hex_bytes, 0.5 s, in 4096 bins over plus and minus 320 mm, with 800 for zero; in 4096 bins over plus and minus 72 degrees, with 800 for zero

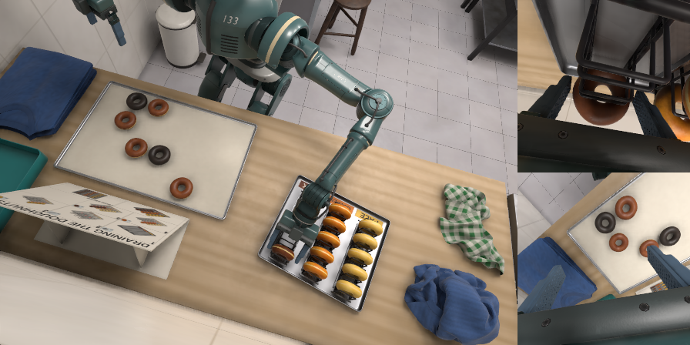R -370 631 708, 0 100 0, 78 0 -62, 110. L 160 906 152, -32 73 -60, 89 1 -46, 82. Base. Camera 1738, 8 91 41, 100 -9 0

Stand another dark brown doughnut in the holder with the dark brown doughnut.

8008008008008008000007BD8007B8800800800374800800800
